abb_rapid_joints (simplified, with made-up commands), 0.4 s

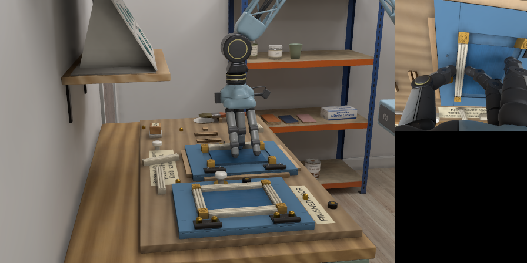R joints 17 28 15 118 -9 37 -96, 619 -41 61, -3 3 -100, -15 99 4, 18, tips 0 -23 176, 30 103 173, 0 18 178, -30 95 176. Torso joints 528. Base. Camera 743 1292 507, 0 -95 -30, -100 1 -1
MoveAbsJ [17.4,28.4,14.9,117.5,-8.8,37.0,-95.5], v10, fine, tool0;
g_MoveTo 17.8;
Set_thumb [0.0,-22.9,175.5];
Set_index [30.3,103.3,173.1];
Set_middle [0.0,18.2,177.7];
Set_ring [-30.3,95.2,175.9];
Set_torso [528.2];
Set_base [0.0,0.0,0.0];

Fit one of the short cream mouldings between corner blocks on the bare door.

MoveAbsJ [18.0,27.1,14.9,117.5,-8.1,38.2,-95.2], v40, fine, tool0;
g_MoveTo 35.7;
Set_thumb [0.0,-30.0,175.6];
Set_index [30.3,117.8,162.9];
Set_middle [0.0,27.5,177.7];
Set_ring [-30.3,117.6,162.0];
